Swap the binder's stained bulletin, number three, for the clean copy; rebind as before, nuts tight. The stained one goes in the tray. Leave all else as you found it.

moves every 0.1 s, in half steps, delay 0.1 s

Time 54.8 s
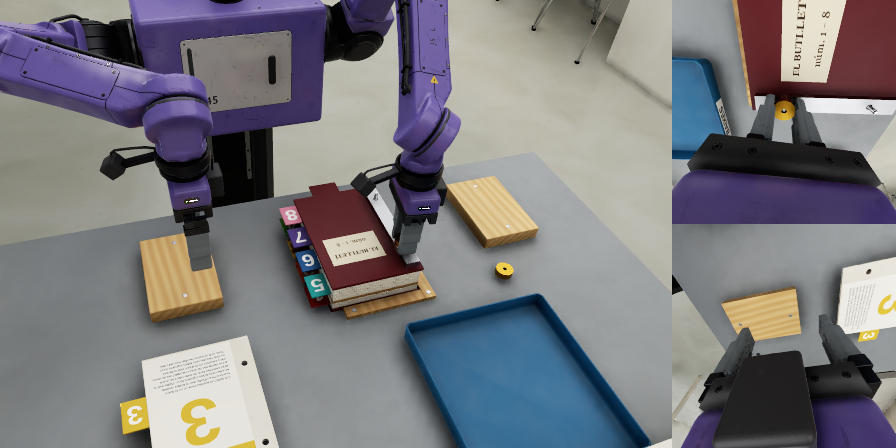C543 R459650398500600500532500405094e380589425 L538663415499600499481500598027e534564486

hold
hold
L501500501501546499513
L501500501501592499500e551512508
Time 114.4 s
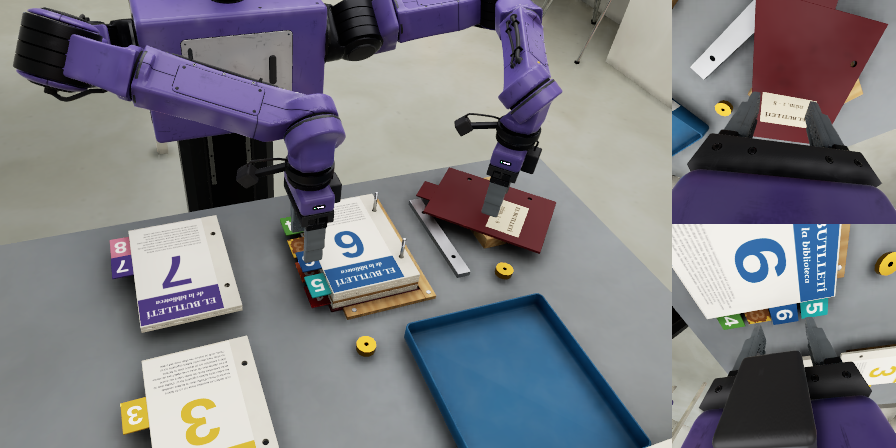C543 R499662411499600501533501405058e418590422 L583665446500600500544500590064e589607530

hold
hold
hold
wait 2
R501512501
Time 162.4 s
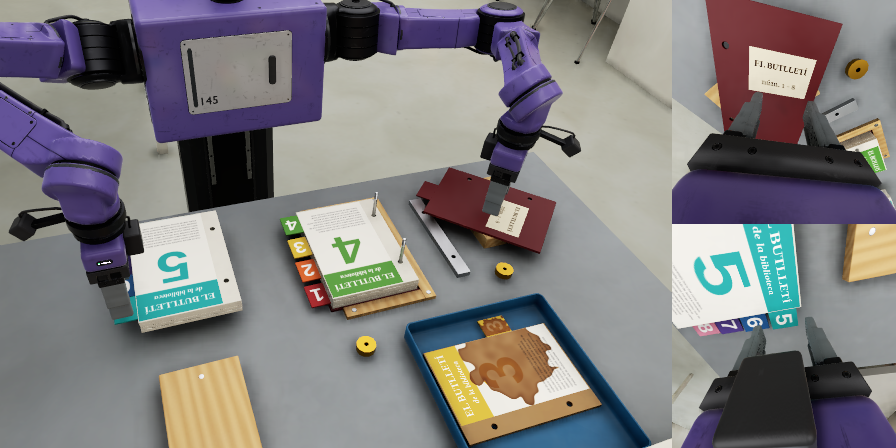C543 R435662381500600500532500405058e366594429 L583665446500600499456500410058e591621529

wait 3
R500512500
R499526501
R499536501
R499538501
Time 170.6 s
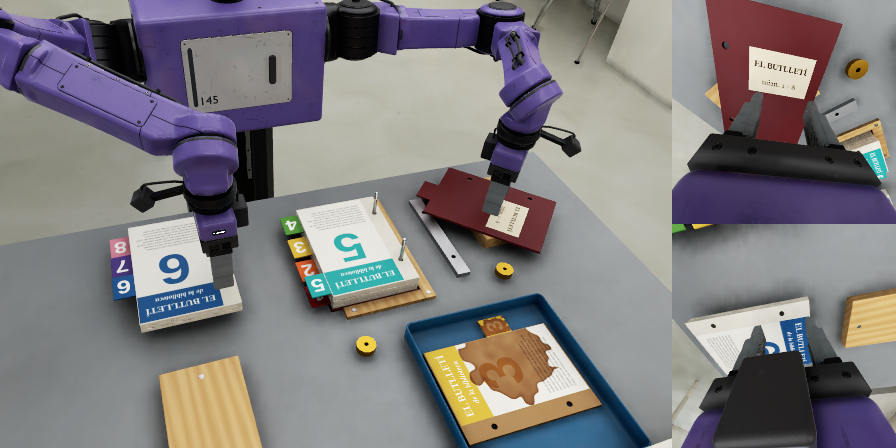C543 R464661396501600499532499405058e390586423 L583665446500600499456499410058e591621529

R360484487
R367484488e385526542
R377488490
R398500491
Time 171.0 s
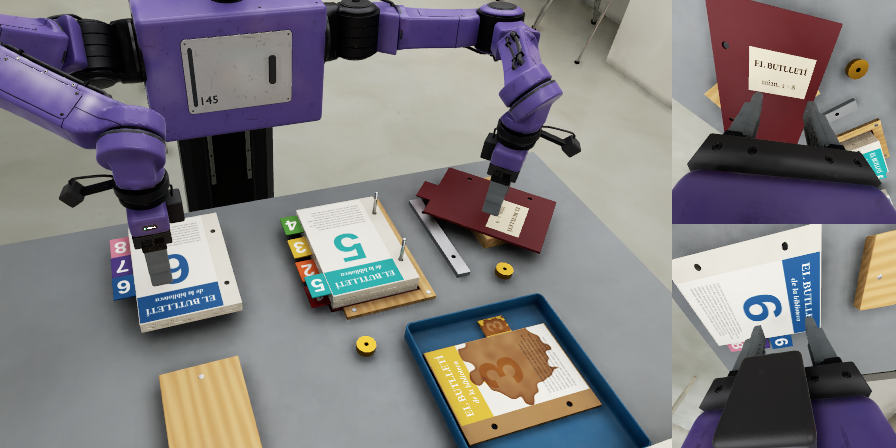C543 R444658394501600499532499405058e371588429 L583665446500600499456500410058e591621529

R419516492
R448530494
R472534498
R487528499
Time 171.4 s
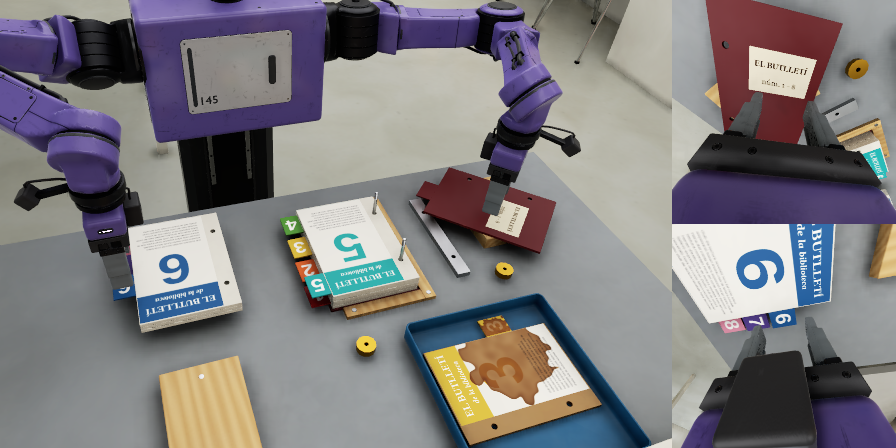C543 R431661393501600500532499405058e359593434 L583665446500600499456500410058e591621529

hold
hold
hold
hold
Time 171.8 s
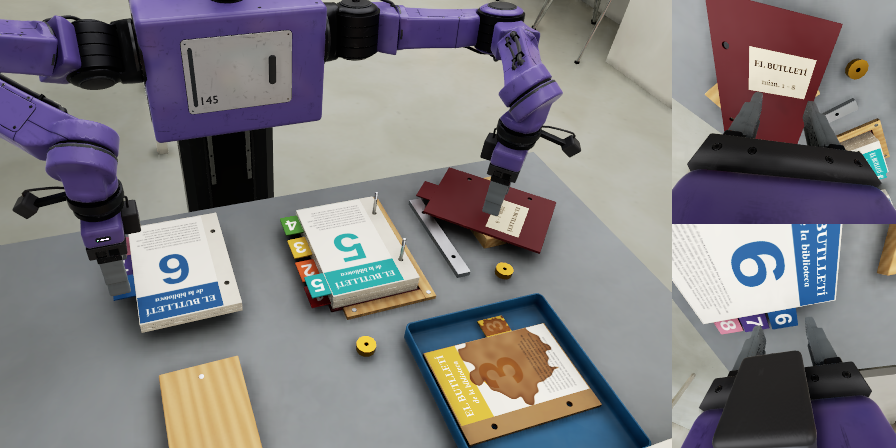C543 R430663393500600500532500405058e358594434 L583665446500600499456500410058e591621529

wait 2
R500512500
R501526501
R500536503
R500538503
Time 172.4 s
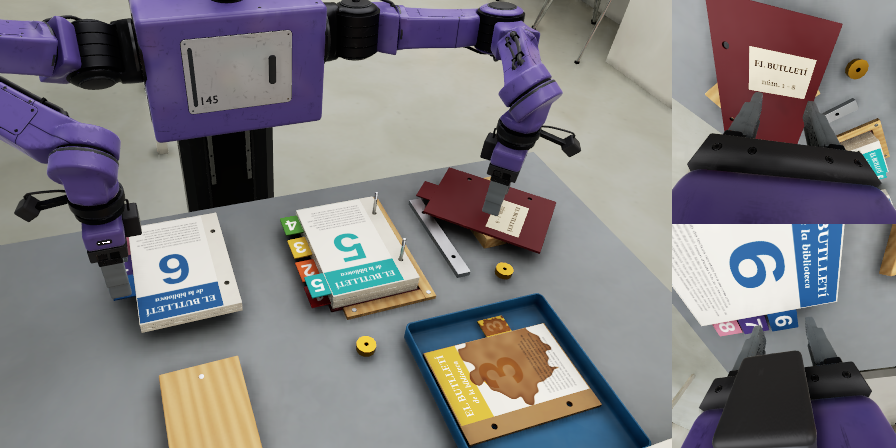C543 R431665393500600500532500405058e359595434 L583665446500600499456500410058e591621529

R499534501
R499526501
R500518500
hold
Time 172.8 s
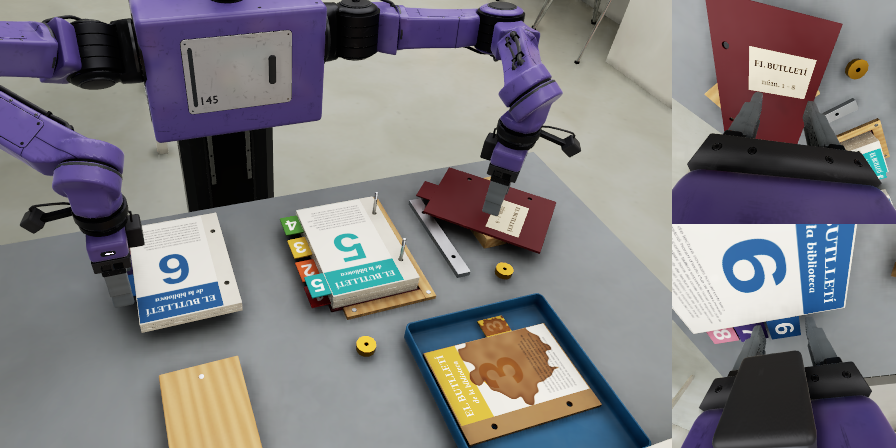C543 R430671393500600500532500405058e359596433 L583665446500600499456500410058e591621529

hold
hold
hold
R500500500500500500460
R500500500500500500460
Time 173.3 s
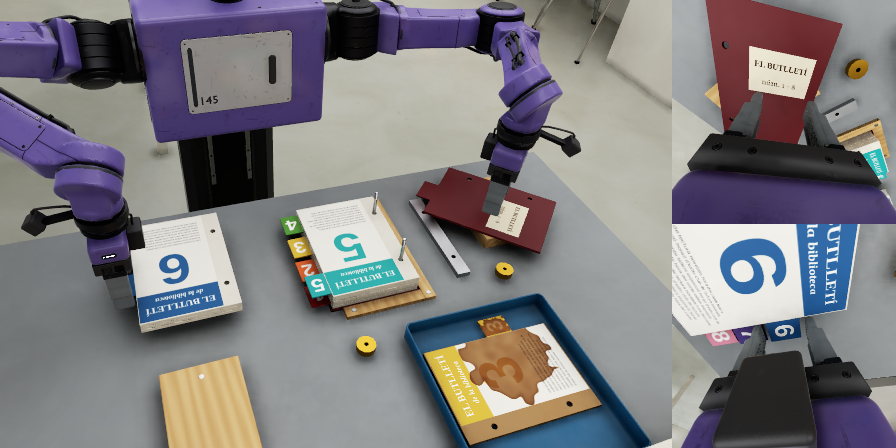C543 R431671393500600500532500405058e359596433 L583665446500600499456500410058e591621529

R500500500500500500460
R500500500500500500490
R501488501500500500490e500502500
R507466501500500500490e500494503
R526452508
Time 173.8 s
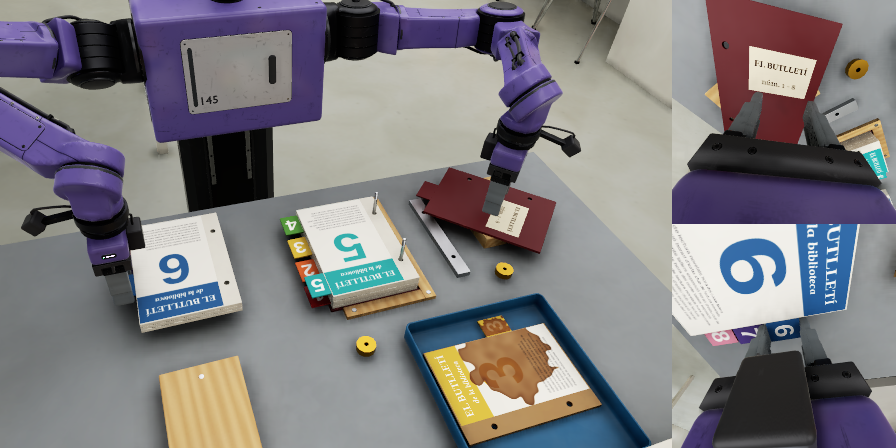C543 R431671393500600500532500405043e359596433 L583665446500600499456500410058e591621529

R554448516
R587454525
R614460532
R632464536e606452471
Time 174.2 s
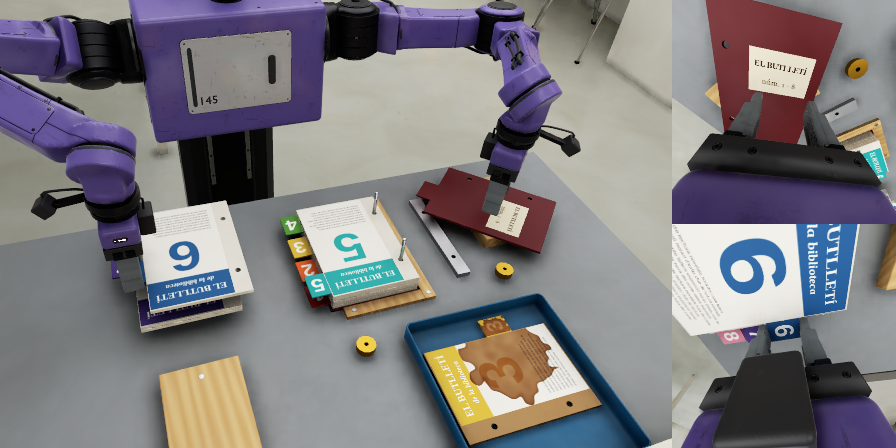C543 R437664395500600499532500405043e363592431 L583665446500600499456500410058e591621529

R639466540e615458472
R644468541e620464476
R645468542e624468483
R645468542e626474491
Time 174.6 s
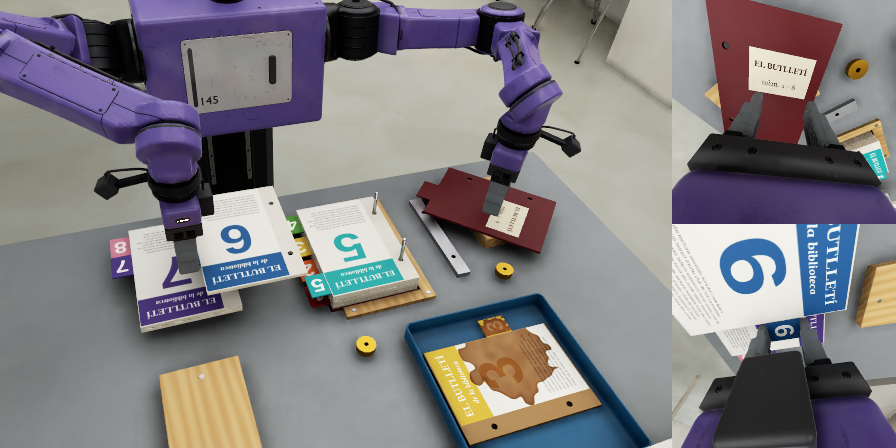C543 R457659400499600499532500405043e381584427 L583665446500600500456500410058e591621529

R646468541e627480498
R644468541e626486505
R639470540
R624480536
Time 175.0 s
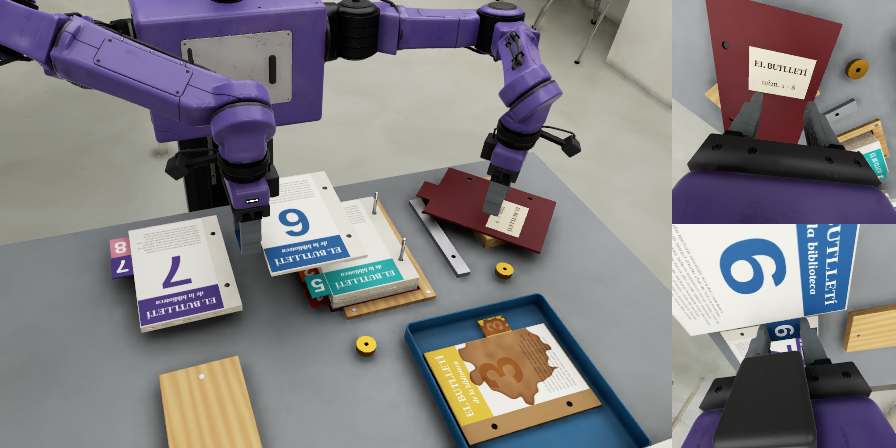C543 R480654406499600500532500405043e401581426 L583665446500600500456500410058e591621529

R605496532
R577516521
R546530513
R523530505
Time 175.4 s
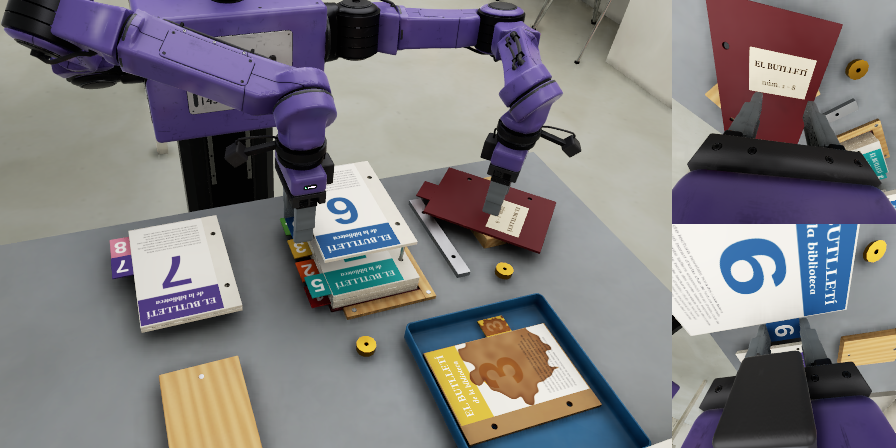C543 R497653411499600500532500405043e417581428 L584665446500600499456500410058e591621529

R507522501
hold
hold
hold
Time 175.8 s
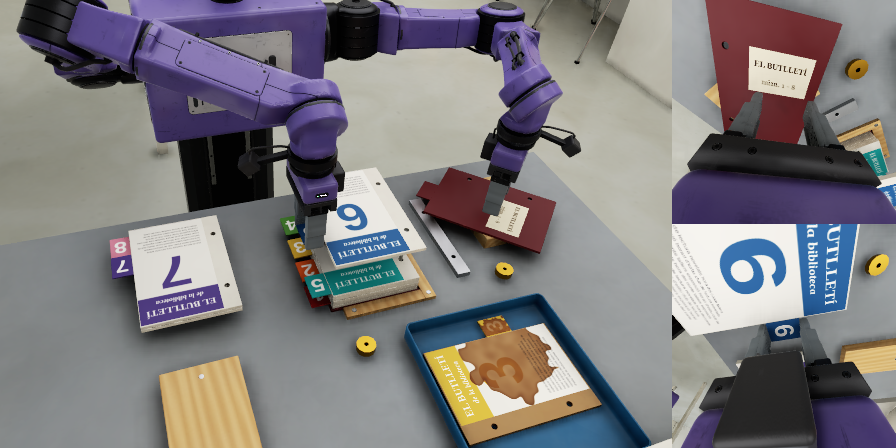C543 R500657411500600500532500405043e420582427 L583665446500600499456500410058e591621529

hold
R500500500501500499500
hold
R500498500
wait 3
R499508501
R499516501
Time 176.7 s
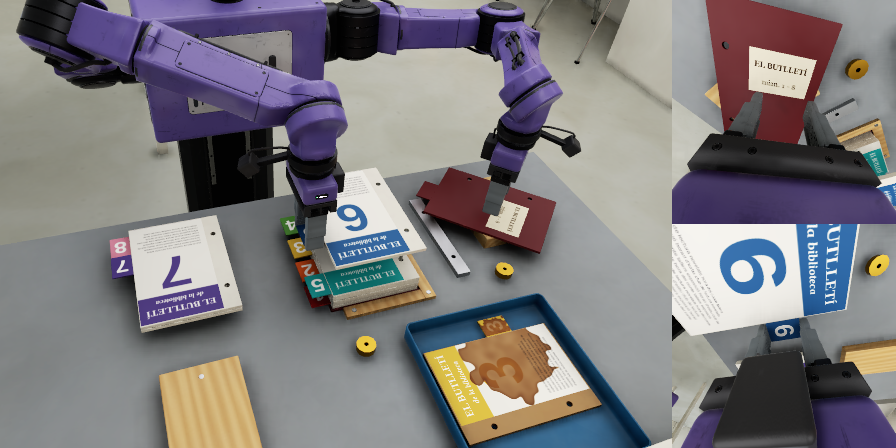C543 R500657411500600500532500405043e420582427 L583665446500600499456500410058e591621529

R499524501e500514492
R500526500e501514490
R500526500e501514490
R500526500e501512493
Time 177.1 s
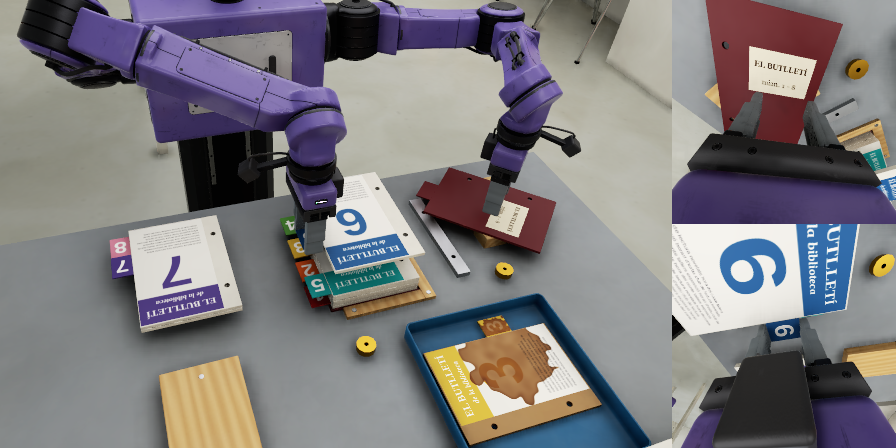C543 R500660411500600500532500405043e420584426 L583665446500600499456500410058e591621529

R499524501e501512493
R499522501
R500516500
hold
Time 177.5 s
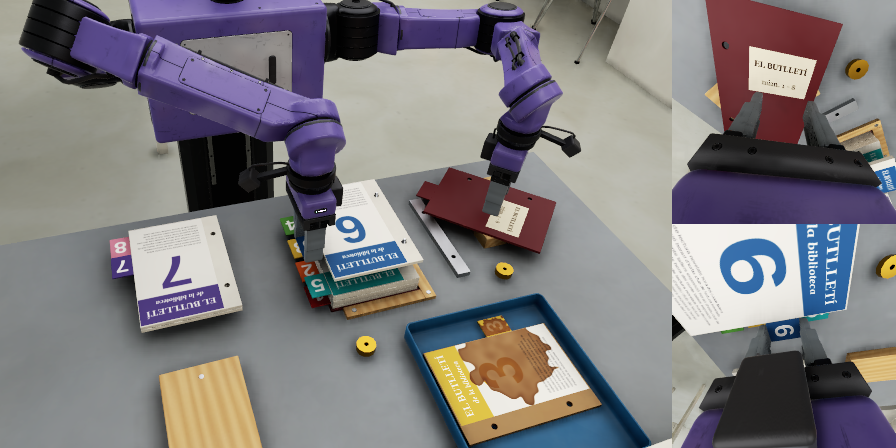C543 R500664411500600500532500405043e420586425 L583665446500600499456500410058e591621529

hold
hold
hold
R500514500
R500530500
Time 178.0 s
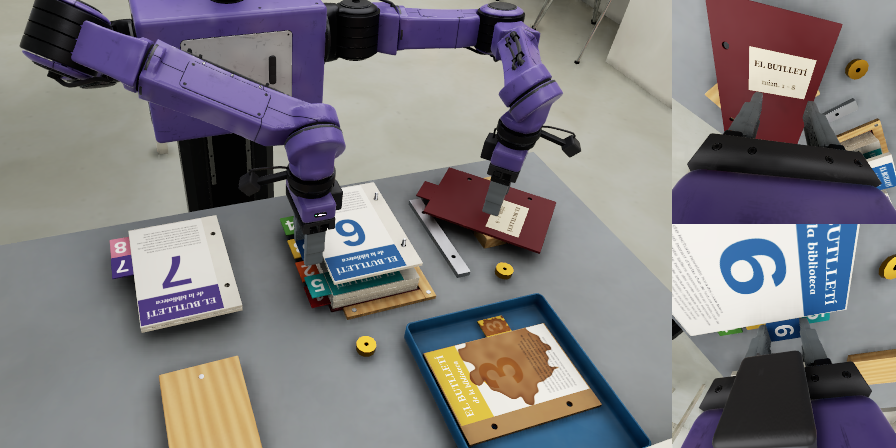C543 R500665411500600500532500405043e421586425 L583665446500600499456500410058e591621529

R500540500
R500536500
R499524501
R499514501500500500515
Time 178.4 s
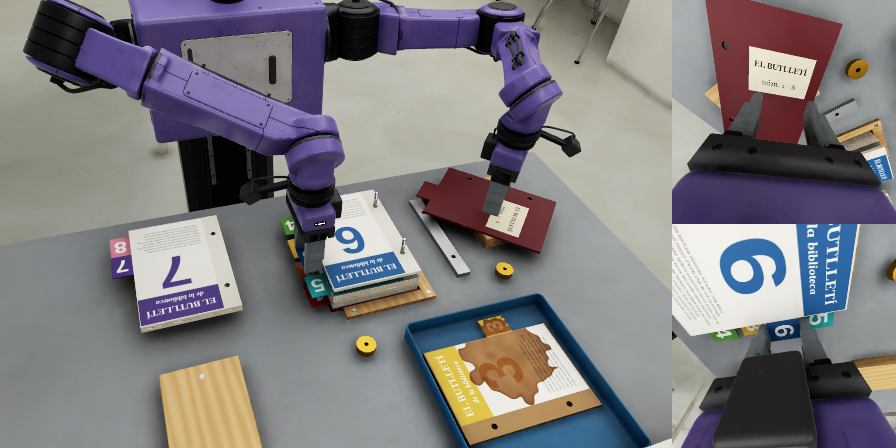C543 R500670411500600500532500405043e422588424 L583665446500600499456500410058e591621529

hold
hold
hold
hold
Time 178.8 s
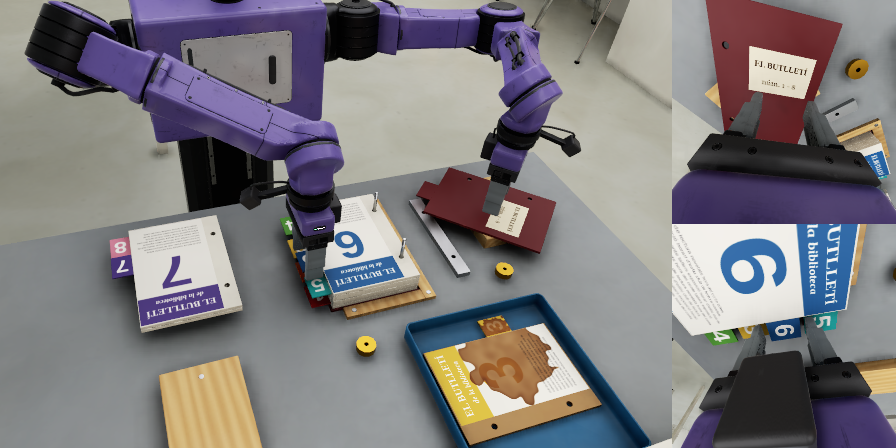C543 R500672411500600500532500405058e422589424 L583665446500600499456500410058e591621529

hold
R497480500
R493462499
R473452496
R446458495e442476500
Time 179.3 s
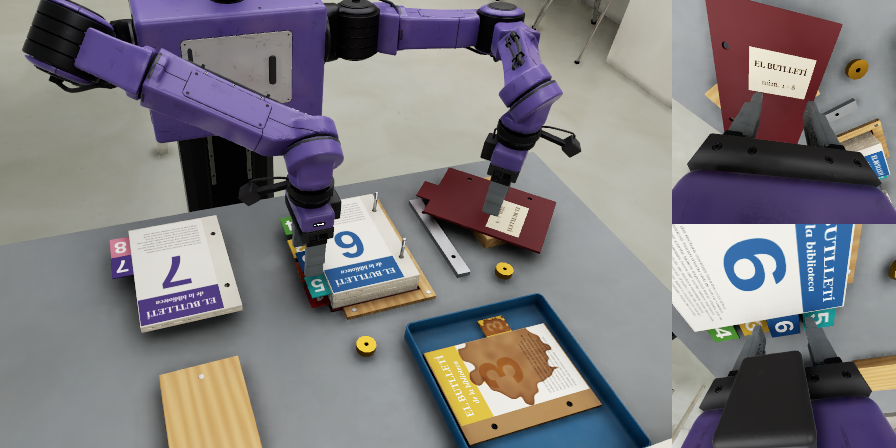C543 R499669411500600500532500405058e421587424 L583665446500600499456500410058e591621529

R416468492e414476495
R391478489e391480495
R374484487e378482500
R364488488e369488507
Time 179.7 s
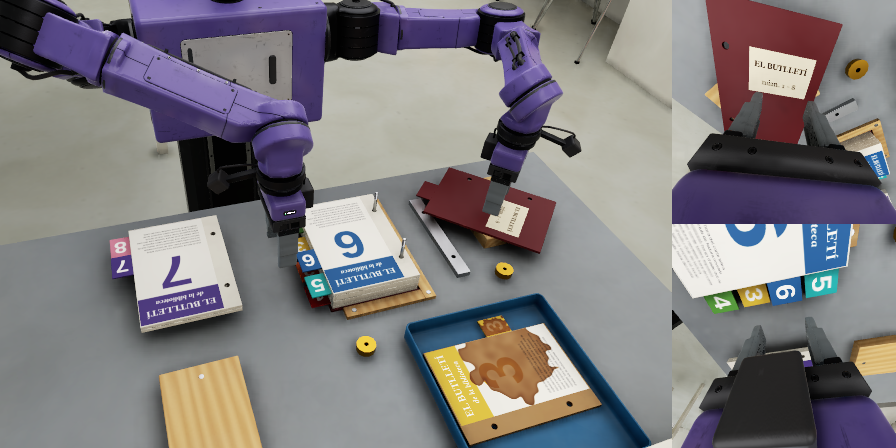C543 R487664410500600500532500405058e410584424 L583665446500600499456500410058e591621529

R361488489e366494512
R360488487e365502520
R360488487
R360488487
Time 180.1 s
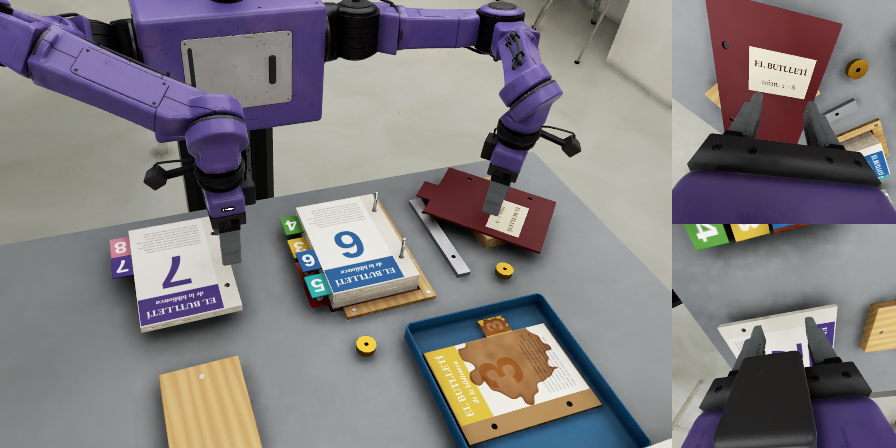C543 R466662408500600500532500405058e390582426 L583665446500600499456499410058e591621529

R360488487
R361488489e369538546
R367490488
R378494488
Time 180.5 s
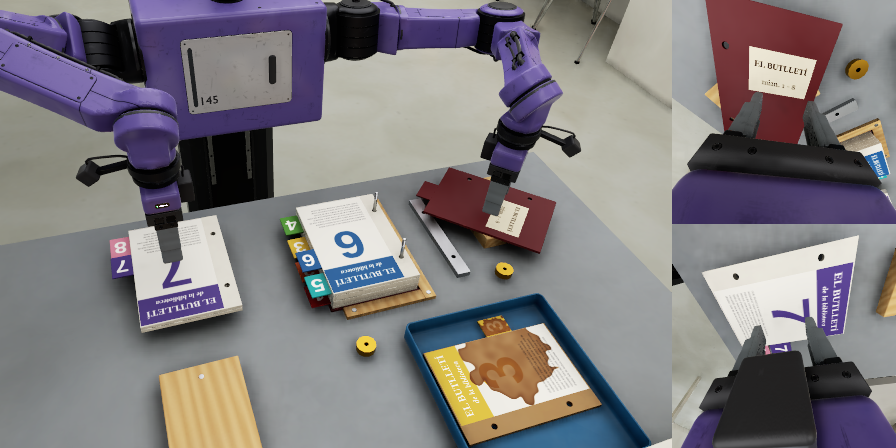C543 R444660406501600500532499405058e369585432 L583665446500600499456499410058e591621529

R398506491
R421520493
R448532497
R470536496
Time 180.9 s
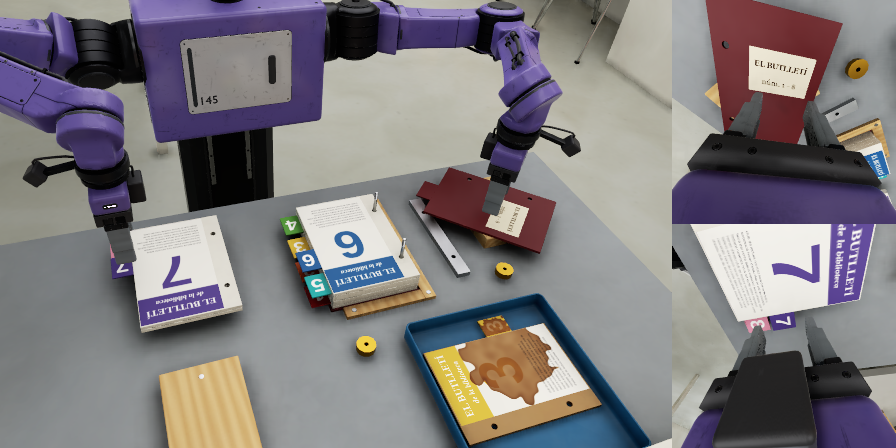C543 R429661405501600500532500405058e354593439 L583665446500600499456500410058e591621529

R487528499
hold
hold
hold
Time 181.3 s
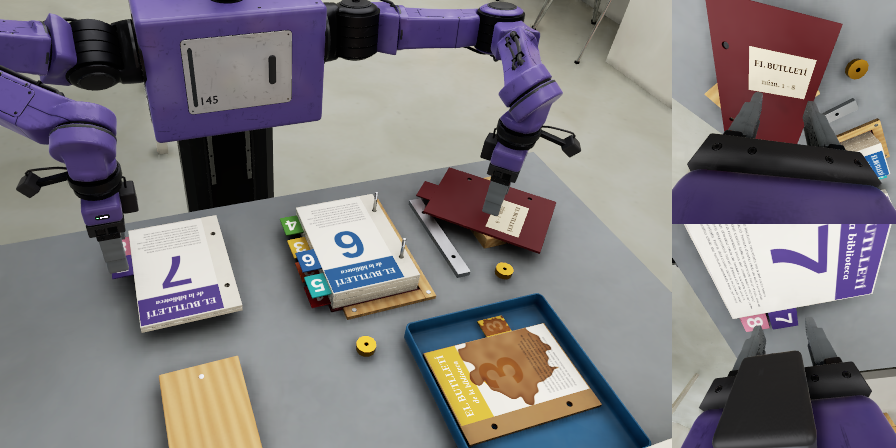C543 R427665405500600500532500405058e351596440 L583665446500600499456500410058e591621529

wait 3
R500512500
R500526500
R499536501
R499538501
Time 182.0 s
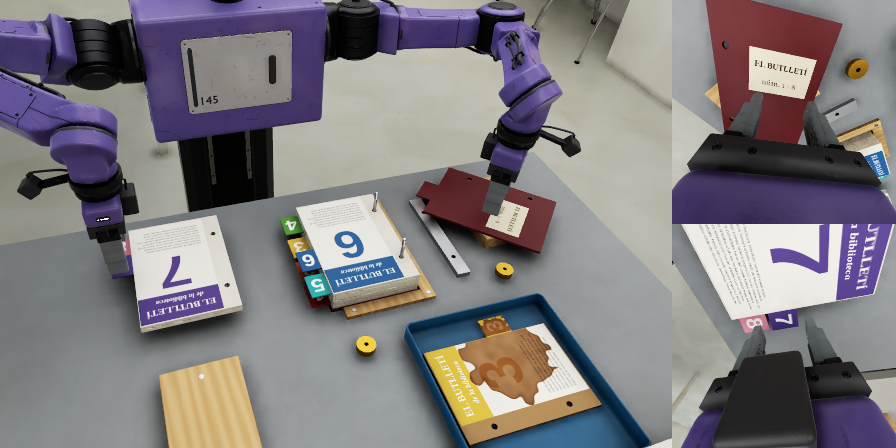C543 R426666405500600500532500405058e352597440 L583665446500600499456500410058e591621529

R499534501
R500526500
R500518500
hold
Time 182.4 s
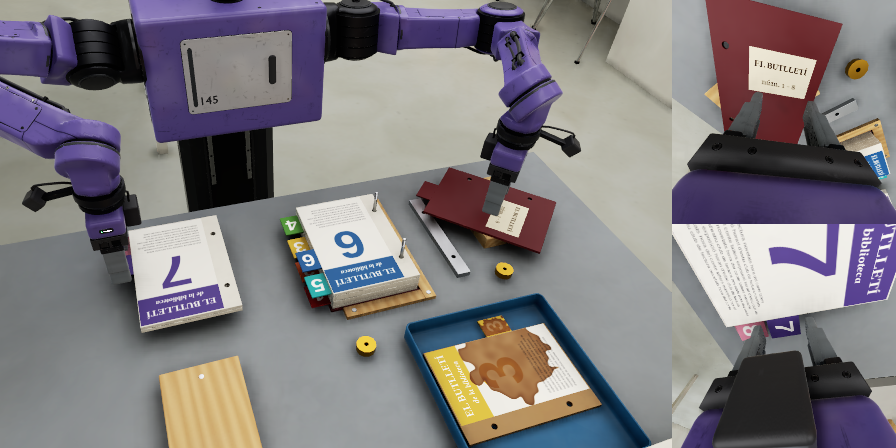C543 R426672405500600500532500405058e352598439 L583665446500600499456500410058e591621529

hold
hold
hold
R500498500500500500460
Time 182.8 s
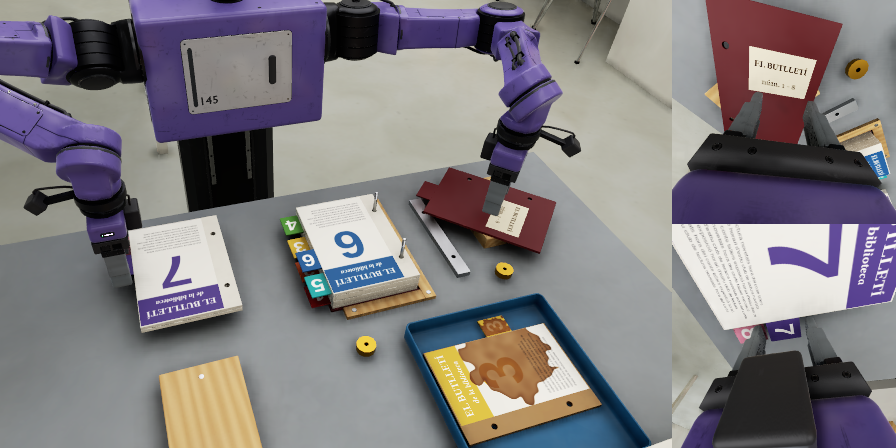C543 R426673405500600500532500405058e352598438 L583665446500600499456500410058e591621529

R500498500500500500460
R500498500500500500460
R500500500500500500490
R503488500500500500490e497504500
R507468501500500500490
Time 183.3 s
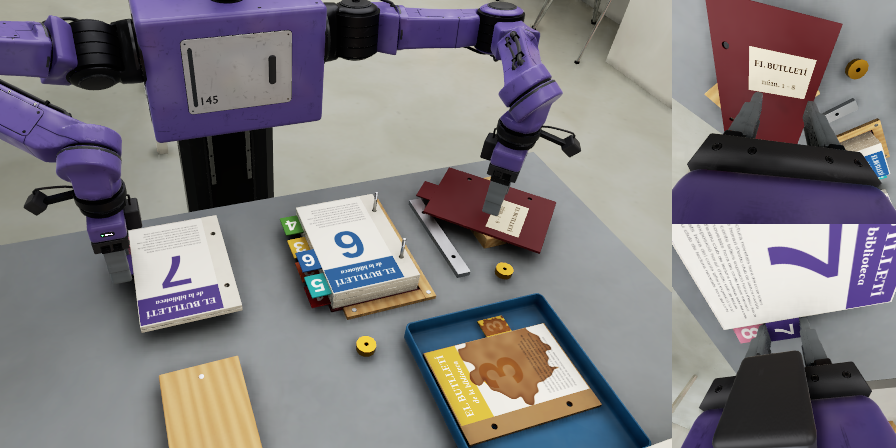C543 R426673405500600500532500405043e352598438 L583665446500600499456500410058e591621529

R526452508
R554448516
R587450525
R614458532
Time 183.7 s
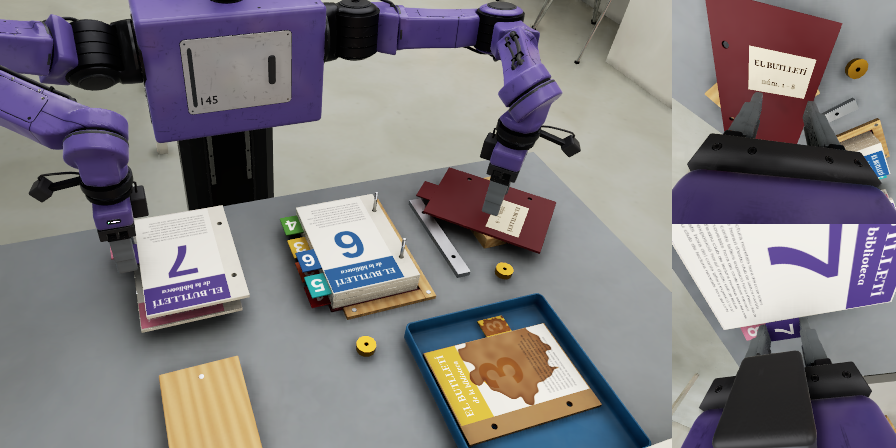C543 R431666406499600500532500405043e354595438 L583665446500600499456500410058e591621529

R632462536e611434463
R641464538500500497500
R645464542
R645466542
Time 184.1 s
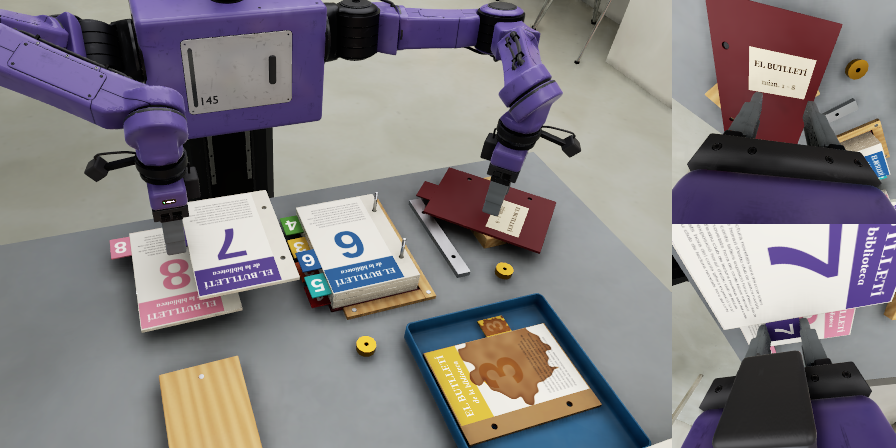C543 R450660411498600500532500405043e370584432 L583665446500600500456500410058e591621529

R647466544e630464486
R648466542e630474492
R644466541
R639466540
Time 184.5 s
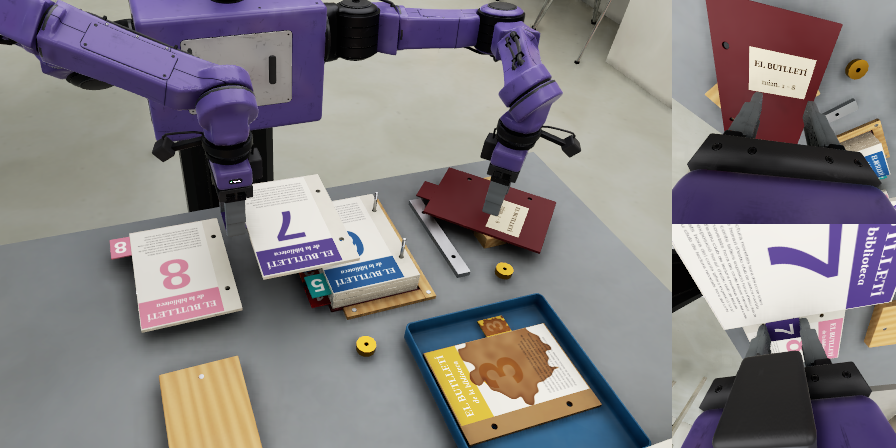C543 R473655417499600500532500405043e391577429 L583665446500600500456500410058e591621529

R624476536
R607494530
R578514523
R547530512e545518493
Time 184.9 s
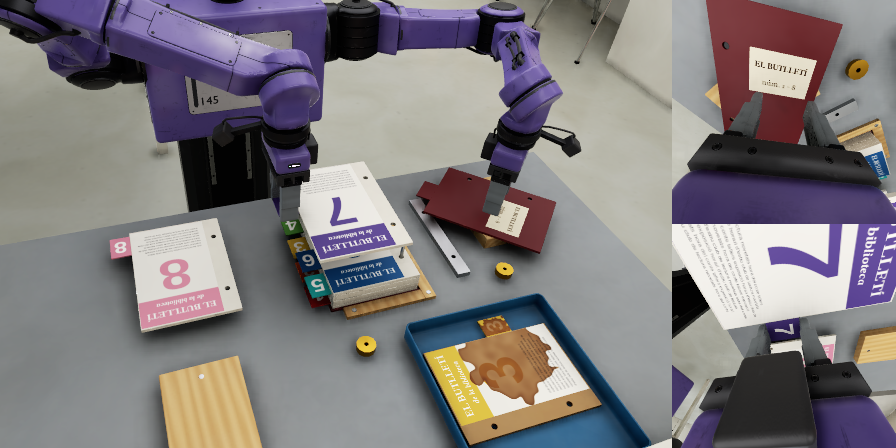C543 R492652422499600500532500405043e410575431 L584665446500600499456500410058e591621529

R523530505
R507522501
hold
hold
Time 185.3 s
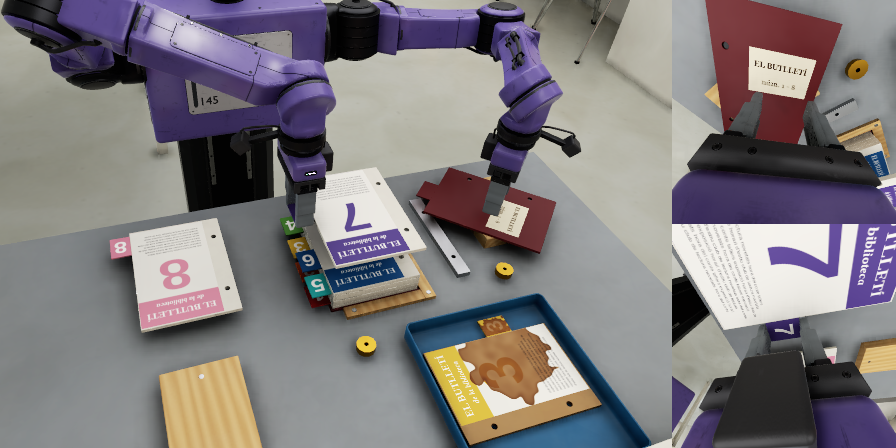C543 R496656423499600500532500405043e416578430 L583665446500600499456500410058e591621529

hold
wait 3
R500506500500500497500
R500516500
R499522501
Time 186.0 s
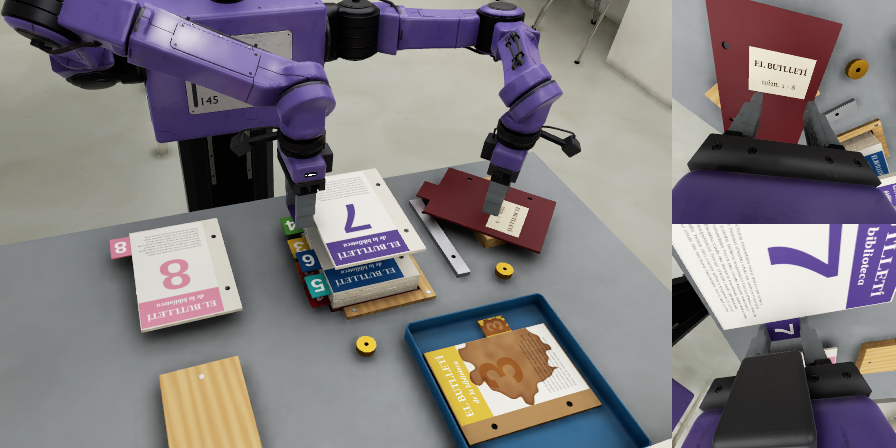C543 R496657423500600500532500405043e416578429 L583665446500600499456500410058e591621529

R499526499
R500526500
R500526500
R500524500
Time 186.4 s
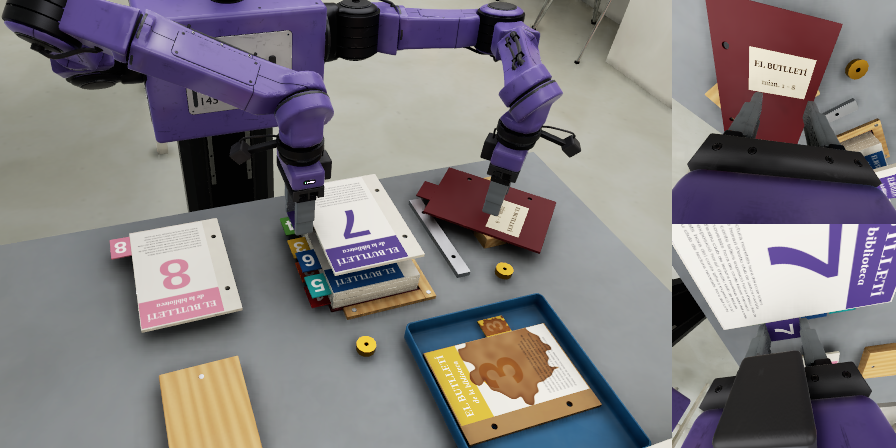C543 R496661423500600500532500405043e416579429 L583665446500600499456500410058e591621529

R500522500
R499516501
hold
hold
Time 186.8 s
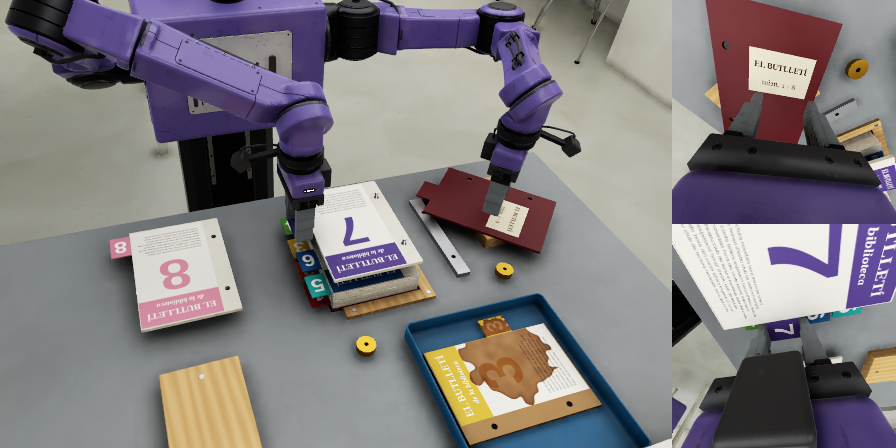C543 R496665423500600500532500405043e417580428 L583665446500600499456500410058e591621529

hold
hold
R501512499
R501524499
R500530500
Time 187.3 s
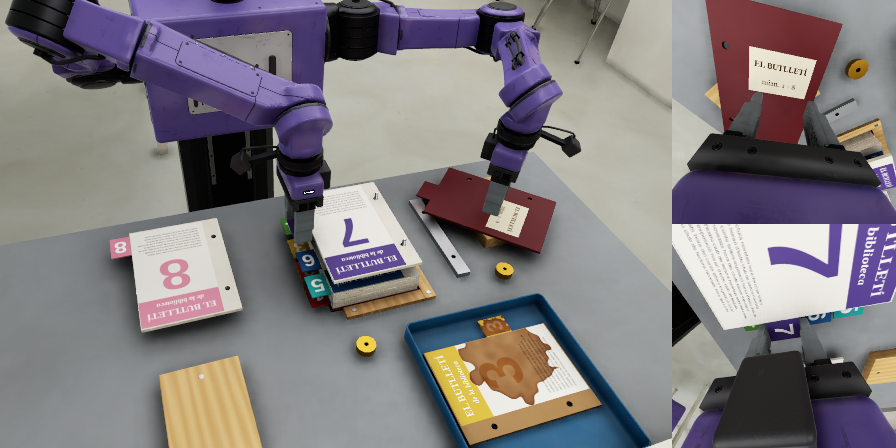C543 R496665423500600500532500405043e417580428 L583665446500600499456500410058e591621529

R500528500
hold
R500510500500500500515
hold
